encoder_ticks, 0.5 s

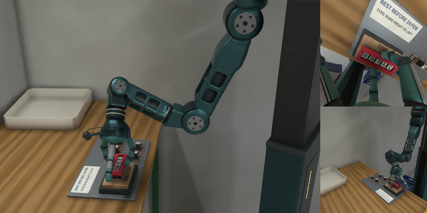R joints -31 16 103 44 -109 112, 367 257 89, -1 1 -100, 46 -89 -1, 101, tips 0 -115 131, 27 15 155, -26 15 155. Torso joints 727. Base. Camera -364 1090 780, 51 -76 -41, -83 -56 -1
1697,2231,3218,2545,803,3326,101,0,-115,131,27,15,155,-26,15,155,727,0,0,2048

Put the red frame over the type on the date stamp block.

1698,2222,3204,2540,819,3306,86,0,-116,131,16,10,152,-16,9,152,727,0,0,2048
